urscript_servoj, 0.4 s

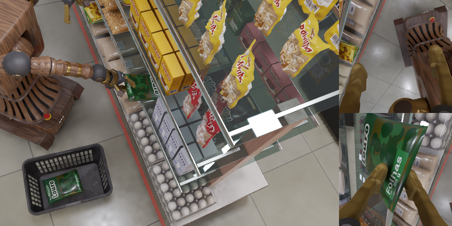R joints 130 -6 31 72 -20 -22 87, 634 47 699, 51 40 -76, -61 -45 -65, 27. L joints 172 41 46 119 -34 -87 52, 289 208 839, 0 0 -100, 0 -100 0, 100. Torso joints 21. Camera 859 -657 2030, 0 44 -90, 92 35 17
servoj([2.2747, -0.1070, 0.5434, 1.2493, -0.3489, -0.3864, 1.5195]) # right
rq_move(186) # right
servoj([3.0006, 0.7132, 0.7971, 2.0778, -0.5977, -1.5184, 0.9124]) # left
rq_move(0) # left
set_torso([0.021])

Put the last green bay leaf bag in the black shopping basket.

servoj([2.2987, -0.1006, 0.5381, 1.2817, -0.3445, -0.3997, 1.5221]) # right
rq_move(203) # right
servoj([3.0000, 0.7139, 0.7981, 2.0783, -0.5986, -1.5185, 0.9135]) # left
